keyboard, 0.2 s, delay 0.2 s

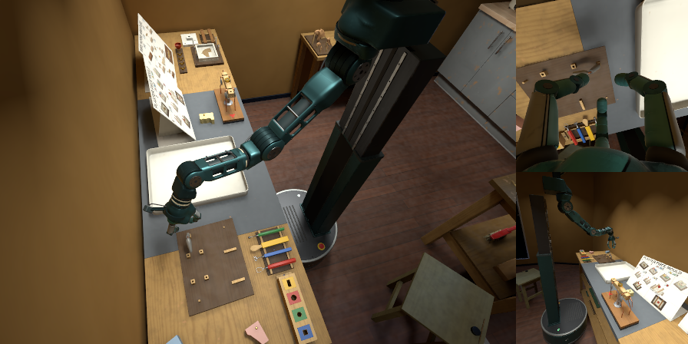R -215 863 389, -13 98 12, 41 -5 91, 45, tips 0 -31 152, 27 16 152, -27 15 153. Base. Camera 1863, 5 82 57, 100 -6 0

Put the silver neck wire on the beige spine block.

> f18
